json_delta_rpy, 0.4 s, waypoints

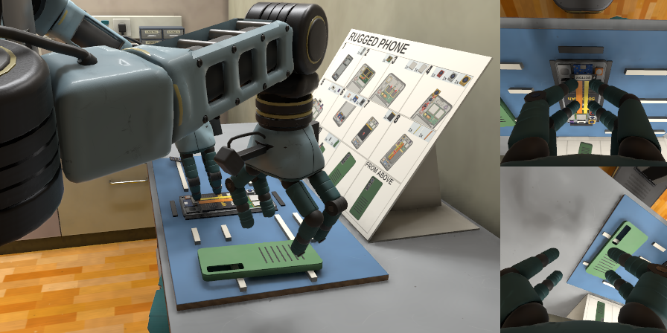R 423 -290 115, 4 3 -100, -50 87 1, 63, tips 19 -40 123, 19 39 123, -19 40 123, -19 -39 122. L 377 7 46, 19 1 -98, -1 100 0, 14, tips 19 15 130, 19 -15 130, -19 -13 130, -19 14 130. Base. Camera 264 -749 384, 23 90 -36, 97 -24 2

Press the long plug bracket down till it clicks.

{"right": {"position": {"x": -0.7, "y": -0.4, "z": 0.5}, "grip": 0.57, "thumb": {"thumb_x": 0.0, "thumb_y": -1.3, "thumb_z": 0.4}, "index": {"index_x": 0.0, "index_y": 0.1, "index_z": 0.2}, "middle": {"middle_x": 0.0, "middle_y": -0.1, "middle_z": 0.1}, "ring": {"ring_x": 0.0, "ring_y": 0.4, "ring_z": 0.2}}, "left": {"position": {"x": 0.0, "y": 0.0, "z": -4.0}, "rotation": {"roll": -0.1, "pitch": 0.0, "yaw": -0.5}, "thumb": {"thumb_x": 0.0, "thumb_y": 0.8, "thumb_z": 1.2}, "index": {"index_x": 0.0, "index_y": -0.4, "index_z": 1.0}, "middle": {"middle_x": 0.0, "middle_y": -2.5, "middle_z": 1.1}, "ring": {"ring_x": 0.0, "ring_y": 0.7, "ring_z": 0.9}}, "base": {"forward": -0.1, "left": 0.1, "turn_left": 0.0}}
